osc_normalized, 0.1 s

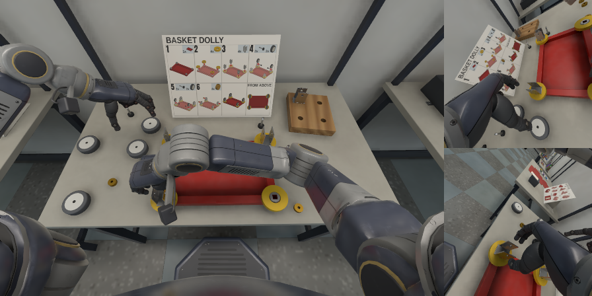R 276 173 128, 7 1 -100, 5 100 1, 44, tips 15 17 124, 24 77 125, 6 77 126, -10 40 66, -22 39 60. L 464 256 192, 0 0 -100, -58 82 0, 89, tips 15 5 124, 24 -99 126, 7 -99 126, -10 -40 66, -21 -39 59. Base. Head 0 57. Camera 103 2 598, 54 0 -84, 0 -100 0

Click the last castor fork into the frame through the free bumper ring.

[0.057, -0.089, 0.037, 0.007, 0.001, -0.082, 0.00, 0.000, 0.000, 0.000, 0.000, 0.000, 0.000, 0.000, 0.000, 0.000, 0.000, 0.000, 0.000, 0.000, 0.000, 0.000, 0.000, 0.000, 0.000, 0.000, 0.000, 0.000, -0.85, 0.000, 0.000, 0.000, 0.000, 0.000, 0.000, 0.000, 0.000, 0.000, 0.000, 0.000, 0.000, 0.000, 0.000, 0.000, 0.000, 0.000, 0.000, 0.000, 0.000]
